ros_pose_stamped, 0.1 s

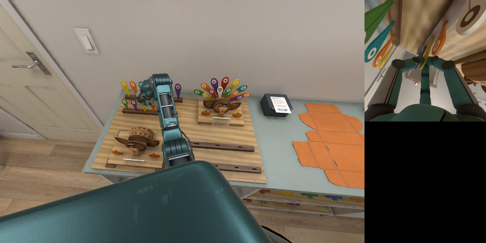R 8 639 111, -52 23 -82, -38 -92 -2, 0, tips 0 -11 153, 6 3 152, -5 3 151. Base. Head 73 54. Camera 51 71 657, 17 57 -80, 96 -29 0
pose: {position: {x: 0.0080, y: 0.6394, z: 0.1107}, orientation: {x: -0.937, y: 0.182, z: 0.290, w: 0.068}}
gripper: {position: 0.0000}
thumb: {thumb_x: 0.0000, thumb_y: -0.0112, thumb_z: 0.1527}
index: {index_x: 0.0055, index_y: 0.0032, index_z: 0.1520}
middle: {middle_x: -0.0054, middle_y: 0.0031, middle_z: 0.1506}
base: {forward: 0.0000, left: 0.0000, turn_left: 0.000}
head: {pan: 1.280, tilt: 0.935}

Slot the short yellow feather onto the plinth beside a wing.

pose: {position: {x: 0.0071, y: 0.6399, z: 0.1285}, orientation: {x: -0.937, y: 0.182, z: 0.290, w: 0.069}}
gripper: {position: 0.0431}
thumb: {thumb_x: 0.0000, thumb_y: 0.0233, thumb_z: 0.1278}
index: {index_x: -0.0287, index_y: -0.0164, index_z: 0.1162}
middle: {middle_x: 0.0292, middle_y: -0.0165, middle_z: 0.1166}
base: {forward: 0.0002, left: 0.0000, turn_left: 0.000}
